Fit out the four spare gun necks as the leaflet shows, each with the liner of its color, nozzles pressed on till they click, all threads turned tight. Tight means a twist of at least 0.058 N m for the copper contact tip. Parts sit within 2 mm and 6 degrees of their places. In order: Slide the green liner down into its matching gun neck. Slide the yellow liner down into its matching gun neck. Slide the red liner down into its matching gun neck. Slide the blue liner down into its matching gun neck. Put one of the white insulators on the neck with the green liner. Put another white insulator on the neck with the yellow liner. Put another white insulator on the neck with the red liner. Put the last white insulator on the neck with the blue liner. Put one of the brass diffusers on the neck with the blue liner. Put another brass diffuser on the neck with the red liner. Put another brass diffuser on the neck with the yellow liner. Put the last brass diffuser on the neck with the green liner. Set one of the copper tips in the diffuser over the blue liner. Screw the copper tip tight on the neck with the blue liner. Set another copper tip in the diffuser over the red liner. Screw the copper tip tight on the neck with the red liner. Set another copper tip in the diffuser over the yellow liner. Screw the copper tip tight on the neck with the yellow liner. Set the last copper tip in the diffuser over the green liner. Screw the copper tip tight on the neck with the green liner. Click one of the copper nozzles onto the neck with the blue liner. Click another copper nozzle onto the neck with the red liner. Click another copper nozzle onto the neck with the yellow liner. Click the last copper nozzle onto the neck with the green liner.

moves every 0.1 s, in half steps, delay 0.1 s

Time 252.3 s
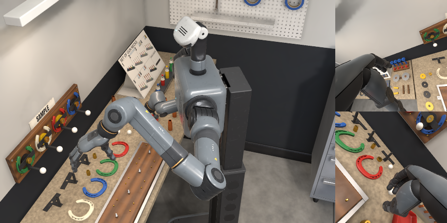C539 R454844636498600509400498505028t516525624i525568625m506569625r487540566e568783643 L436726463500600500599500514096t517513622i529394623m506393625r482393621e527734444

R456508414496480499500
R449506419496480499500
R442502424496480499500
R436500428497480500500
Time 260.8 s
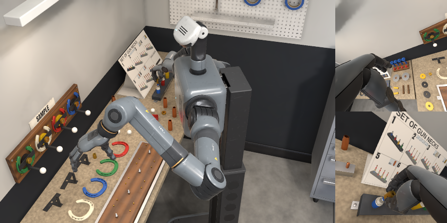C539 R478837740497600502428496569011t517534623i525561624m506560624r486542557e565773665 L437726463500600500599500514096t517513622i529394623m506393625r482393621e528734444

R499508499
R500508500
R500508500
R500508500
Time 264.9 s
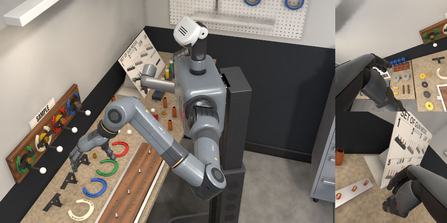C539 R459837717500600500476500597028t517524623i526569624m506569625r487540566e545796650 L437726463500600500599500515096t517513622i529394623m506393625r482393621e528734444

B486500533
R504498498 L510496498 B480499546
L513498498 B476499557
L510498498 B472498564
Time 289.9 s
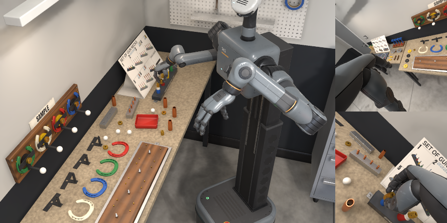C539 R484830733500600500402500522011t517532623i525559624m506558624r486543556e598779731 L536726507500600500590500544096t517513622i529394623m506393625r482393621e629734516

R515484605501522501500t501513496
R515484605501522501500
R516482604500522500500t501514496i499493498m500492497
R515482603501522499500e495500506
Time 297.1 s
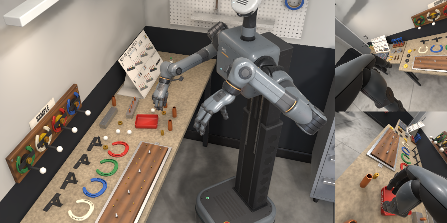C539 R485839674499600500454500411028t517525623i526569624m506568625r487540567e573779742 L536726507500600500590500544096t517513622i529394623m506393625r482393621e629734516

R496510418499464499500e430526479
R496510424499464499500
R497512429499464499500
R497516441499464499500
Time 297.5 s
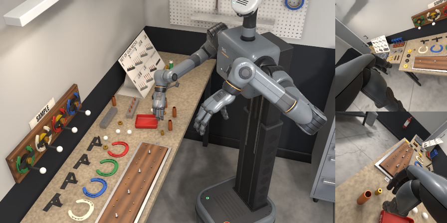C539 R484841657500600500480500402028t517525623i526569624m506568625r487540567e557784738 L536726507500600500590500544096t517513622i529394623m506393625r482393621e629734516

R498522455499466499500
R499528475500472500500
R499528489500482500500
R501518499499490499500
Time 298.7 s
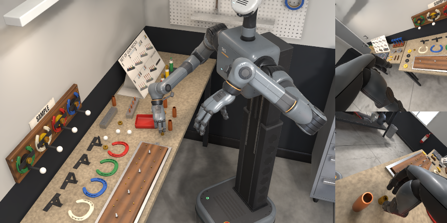C539 R484856648501600500506500400028t517525623i526569624m506568625r487540567e543788731 L536726507500600500590500544096t517513622i529394623m506393625r482393621e629734516

R499532501t500503500i500498500m500497500
R500520500t500505500i500496500m500495500
Ri500496500m500495500
Rt500504500i500496500m500495500
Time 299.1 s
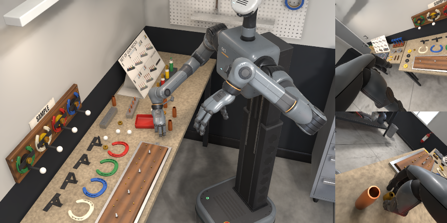C539 R484862648501600500506500400021t517528623i525566624m506565625r487540567e543790729 L536726507500600500590500544096t517513622i529394623m506393625r482393621e629734516

R500500500t500504500i500496500m500495500
Rt500504500i500496500m500495500
Rt500504500i500496500m500495500
Rt500502499i500499499m500499499
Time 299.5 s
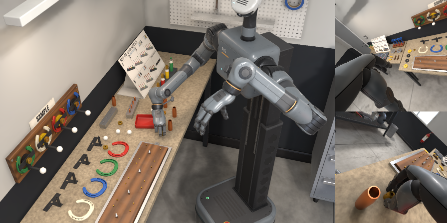C539 R484862648501600500506500400013t517531624i525562625m506559625r487540567e543790729 L536726507500600500590500544096t517513622i529394623m506393625r482393621e629734516

Rt501508498i500497499m500497498r500500498
Rt501514495i500495498m500495497r500500497
Rt501515495i499493498m500493497r500500497
Ri499492498r500500497
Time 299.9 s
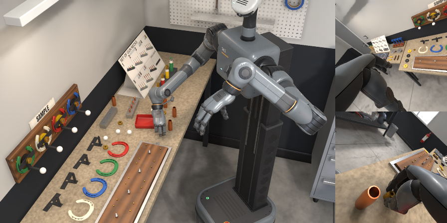C539 R484862648501600500506500400011t517533623i525562624m506559624r487541564e543790729 L536726507500600500590500544096t517513622i529394623m506393625r482393621e629734516

Rm500492497r500500497
R501496501500502500500r500500497
R501480501500510500500r500500497
R500460503500520500500
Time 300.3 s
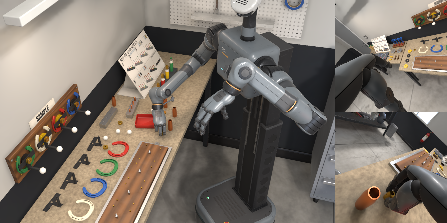C539 R484861648501600500505500400010t517533623i525561625m506559625r487541561e544790729 L536726507500600500590500544096t517513622i529394623m506393625r482393621e629734516

R499444513500528500500t502514496r500501497e538496518
R498436523499532501500
R499436537500534500500
R497440551500536500500m500493497r500501499
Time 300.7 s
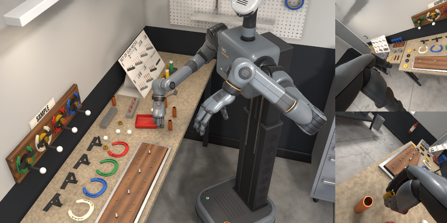C539 R484849652500600499483499401010t517533623i525561625m506558624r487541557e551788733 L536726507500600500590500544096t517513622i529394623m506393625r482393621e629734516

R496448564500536500500
R494456575500536500500
R493462585500534500500
R493468591500534500500e564476515
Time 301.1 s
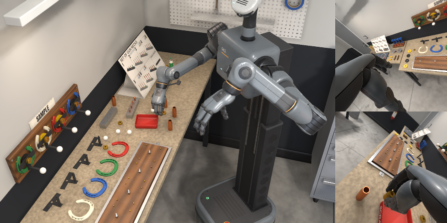C539 R483838667500600499457499410010t517533623i525561625m506558625r486542557e563783740 L536726507500600500590500544096t517513622i529394623m506393625r482393621e629734516

R495476595500536500500
R495482601500536500500
R495486604500534500500
R494488605500534500500
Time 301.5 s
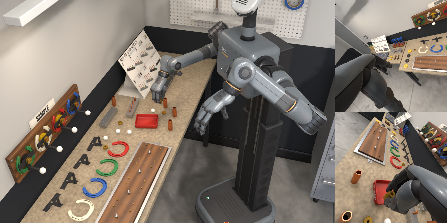C539 R482833688500600498434498425010t517533623i525561625m506558625r486542557e577778742 L536726507500600500590500544096t517513622i529394623m506393625r482393621e629734516

R495490604500536500500
R497490605501536501500
R501488603503536500500
R504488603501534499500
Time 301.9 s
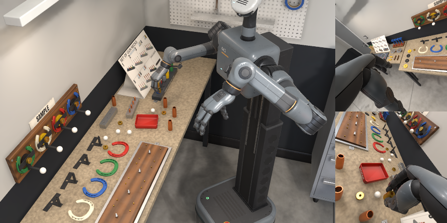C539 R481830712499600498417498445010t517533623i525561625m506558625r486542557e587774742 L536726507500600500590500544096t517513622i529394623m506393625r482393621e629734516

R505490605500534500500
R506488603501536501500
R509488603501536501500
R512488603500534500500
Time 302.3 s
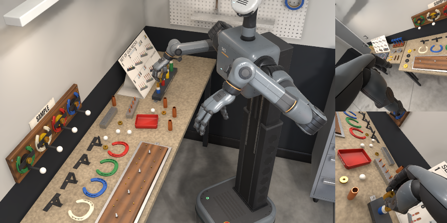C539 R483828734498600498405498469010t517533623i525561625m506558625r486542557e594771741 L536726507500600500590500544096t517513622i529394623m506393625r482393621e629734516

R518488602500534500500
R518486602501536501500e513520477
R521488602501536501500e507534469
R523488599500536500500e503520481
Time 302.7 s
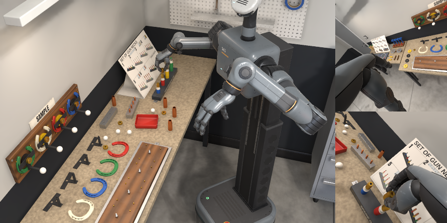C539 R486825757497600498400497496010t517533623i525561625m506558625r486542557e598772738 L536726507500600500590500544096t517513622i529394623m506393625r482393621e629734516

R526488599500536500500
R529486599501536501500
R529486599503534500500
R529488599503534500500
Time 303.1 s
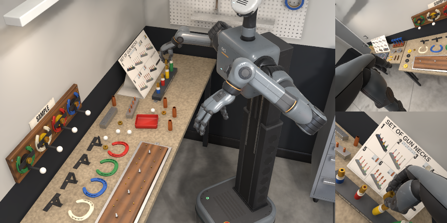C539 R492822779496600498403497523010t517533623i525561625m506558625r486542557e598774736 L536726507500600500590500544096t517513622i529394623m506393625r482393621e629734516

R526490594501536501500
R524494584501536501500
R519504568501536501500
R514514550500534500500
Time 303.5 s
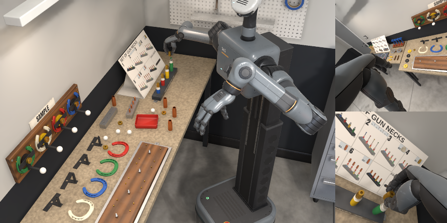C539 R498821799496600500412496548010t517533623i525561625m506558625r486542557e596774737 L536726507500600500590500544096t517513622i529394623m506393625r482393621e629734516

R508524526501522499500
R503528508503510500500
R500520500
hold
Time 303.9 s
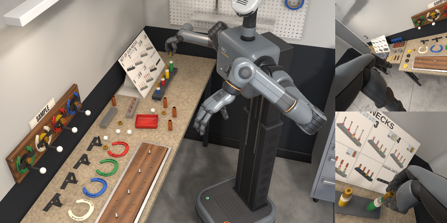C539 R500826804496600501420496560010t517533623i525561625m506558625r486542557e593778736 L536726507500600500590500544096t517513622i529394623m506393625r482393621e629734516

hold
hold
R500504500499500501500
R500508503
R500510503499498501500
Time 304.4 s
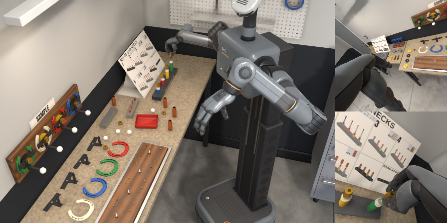C539 R500826804495600501420496560010t517533623i525561625m506558625r486542557e593778735 L536726507500600500590500544096t517513622i529394623m506393625r482393621e629734516

R500508500
R500508500
R500508500
R500506500
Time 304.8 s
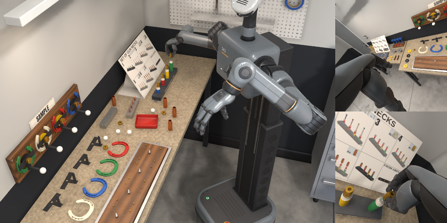C539 R500828804495600500419496559010t517533623i525561625m506558625r486542557e593779735 L536726507500600500590500544096t517513622i529394623m506393625r482393621e629734516

R500506500
R500508500
R500508500
R500508500
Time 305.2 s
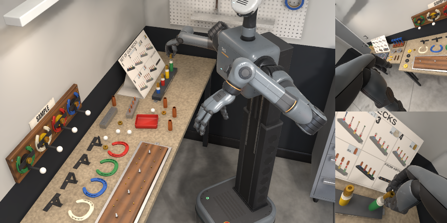C539 R500830804495600500419496559010t517533623i525561625m506558625r486542557e592779735 L536726507500600500590500544096t517513622i529394623m506393625r482393621e629734516

R500506500
R500504500
hold
hold
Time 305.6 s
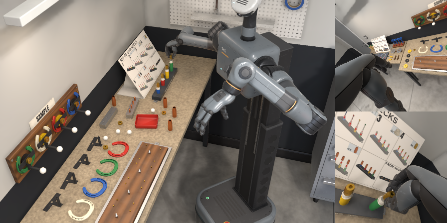C539 R500832804495600500419496559010t517533623i525561625m506558625r486542557e592780735 L536726507500600500590500544096t517513622i529394623m506393625r482393621e629734516

hold
R500506500
R501512499
R501512499
R500512500t502510497i500494498m500495498
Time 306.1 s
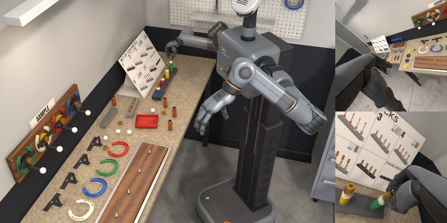C539 R500833804495600500419496559010t517533623i525561625m506558625r486542557e592780734 L536726507500600500590500544096t517513622i529394623m506393625r482393621e629734516

R500508500t501503499i500498499m500498499
R500504500t500499500i500501500m500501500
Ri500501500
Rt500499500i500502500m500502500
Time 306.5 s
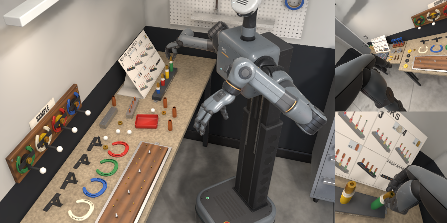C539 R500835804495600500419496559013t517532623i525562625m506559625r486542557e591781734 L536726507500600500590500544096t517513622i529394623m506393625r482393621e629734516

Rt500498500i500502500m500502500
Rt500494500i501506500m500508500r500499502
Ri500505500m500508500r500499505
Ri500503500m500505500r500498506
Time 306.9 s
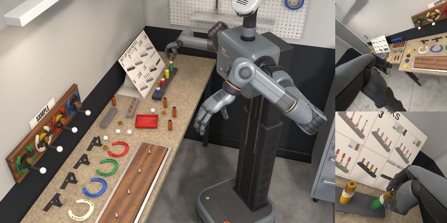C539 R500835804495600500419496559019t517529623i525566625m506563625r487542557e591781734 L536726507500600500590500544096t517513622i529394623m506393625r482393621e629734516

R500496500r500499506
R500478500r500499505
R500458497t500503500i500497500m500497500r500500504
R491454483501494499500t500502500i500499500m500499500r500500502
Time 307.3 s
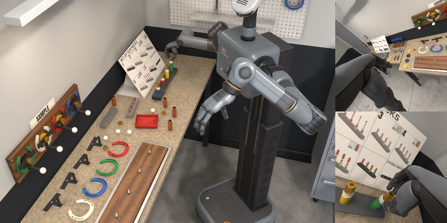C539 R500833804495600500419496559027t517525623i525569625m506568625r487540565e592780734 L536726507500600500590500544096t517513622i529394623m506393625r482393621e629734516

R480462466503490497500t500507499i500497499m500497499r500500499
R466478439504486496500t500502500i500497500m500498500r500500501
R455494419504486496500t500503499m500497499r500500499
R449504408503486497500t500499500i500500501m500499500r500500501
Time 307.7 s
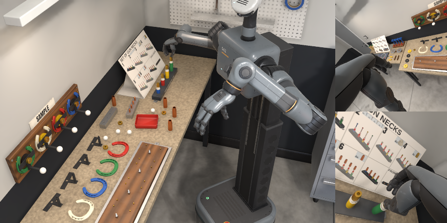C539 R496825797497600502416496553019t517530623i525565624m506565624r487540566e593779735 L536726507500600500590500544096t517513622i529394623m506393625r482393621e629734516

R449508405503484497500t500501500i500499500m500499500
R447508403503484497500t501507499i500496499m500496499r500500498
R449510405503486497500t500499500i500498499m500500501r500501500
R446510405504486498500t499497501i500501500m500501501r500500501
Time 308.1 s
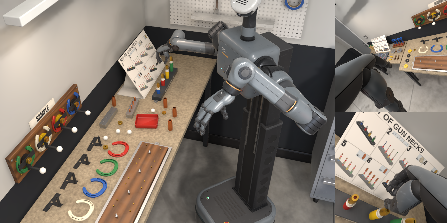C539 R484826776499600504410497543014t517532623i525563624m506563624r487540566e591783732 L536726507500600500590500544096t517513622i529394623m506393625r482393621e629734516

R447510406506486497500r500500501
R449510405506484497500t500498501m500501500
R449510405504484498500
R449510405503486497500
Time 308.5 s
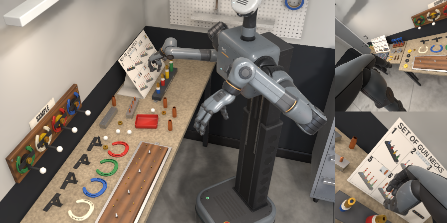C539 R473828755500600508406497533018t517529624i525564624m506564625r487540567e584788729 L536726507500600500590500544096t517513622i529394623m506393625r482393621e629734516

R447510406503486497500
R447510406504486498500
R447510406504486498500
R449510405504484498500
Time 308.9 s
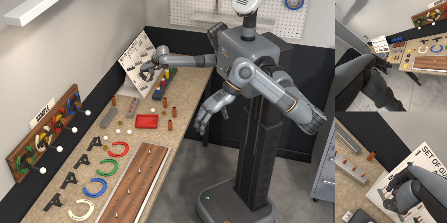C539 R461830735501599512403498523019t517529624i525564624m506564625r487540567e574793725 L536726507500600500590500544096t517513622i529394623m506393625r482393621e629734516

R449510405504484498500
R449510405504486498500
R449510405506486500500
R450510406506484500500
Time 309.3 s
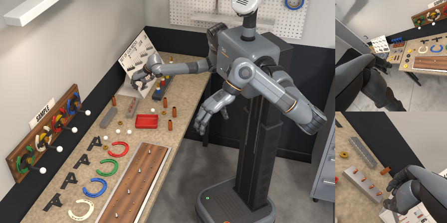C539 R449832714501599516401499511019t517529624i525564624m506564625r487540567e561797721 L536726507500600500590500544096t517513622i529394623m506393625r482393621e629734516

R452512410504484498500
R458516424503486500500
R467522441503486500500
R481530464503488500500
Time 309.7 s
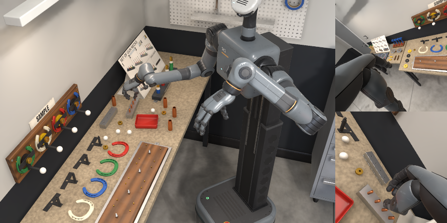C539 R439835695500598520400500500019t517529624i525564624m506564625r487540567e548799714 L536726507500600500590500544096t517513622i529394623m506393625r482393621e629734516

R492532485503492500500e493498502
R498520496
hold
R501500501
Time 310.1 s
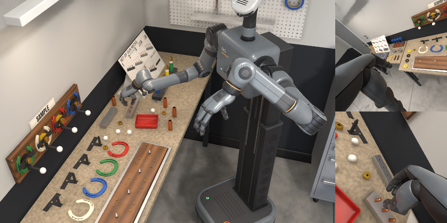C539 R436841690499598522400500494019t517529624i525564624m506564625r487540567e545799713 L536726507500600500590500544096t517513622i529394623m506393625r482393621e629734516

hold
R500502500
R499514507
R496528513
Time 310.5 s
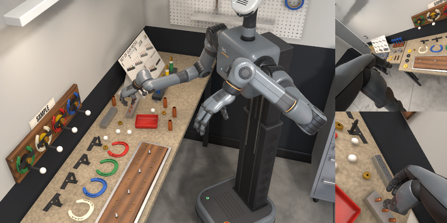C539 R436841690499598522400500494019t517529624i525564624m506564625r487540567e545799713 L536726507500600500590500544096t517513622i529394623m506393625r482393621e629734516

R498542511
R499546504
R500540500
R501530499t500504500i500498500m500497500
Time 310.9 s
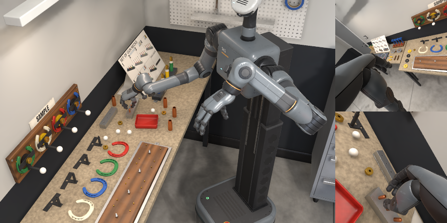C539 R436849692499598522400500494019t517529624i525564624m506564625r487540567e546799712 L536726507500600500590500544096t517513622i529394623m506393625r482393621e629734516

R501518499t500506500i500496500m500495500
R500508500i500496500m500495500
R500502500t500505500i500495500m500494500
Rt500505500i500495500m500494500
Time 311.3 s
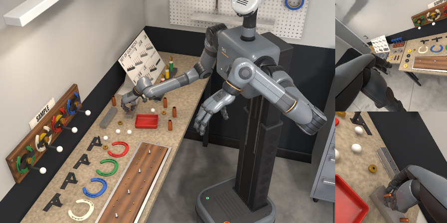C539 R436854692499598522400500494010t517534624i525561625m506560625r487540567e546800711 L536726507500600500590500544096t517513622i529394623m506393625r482393621e629734516

Rt500505500i500495500m500494500
Rt500501499i500499499m500499499
Rt501505498i500498499m500499499r500500499
Rt501509496i500496498m500498498r500500497
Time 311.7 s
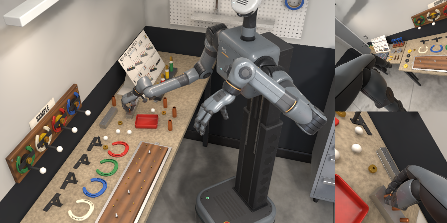C539 R436854692499598522400500494003t517537624i524558625m506554625r487540567e546800711 L536726507500600500590500544096t517513622i529394623m506393625r482393621e629734516

Rt501510497i500495498m500496498
Ri500494498r500500497
Rr500500497
Rt501506498m500498499r500500497
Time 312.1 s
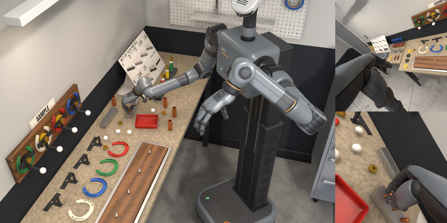C539 R436854692499598522400500494000t517539623i525558624m506553624r487540563e546800711 L536726507500600500590500544096t517513622i529394623m506393625r482393621e629734516

R500496500500498500500t501505498m500499499r500500497
R501480501500494500500r500500497
R505462507500488503500
R515450519500480503500m500499500r500501498
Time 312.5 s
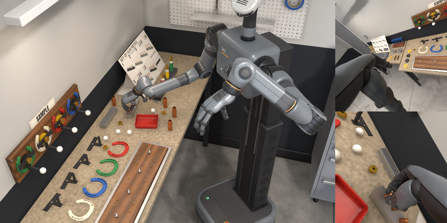C539 R436852692498598522400500492000t517539623i524558624m506553623r487540559e546800712 L536726507500600500590500544096t517513622i529394623m506393625r482393621e629734516

R530448533499474501500
R545450549497470503500
R556452564497468503500t501508498m500498499r500501499
R565458575497468503500t501509498i499493498
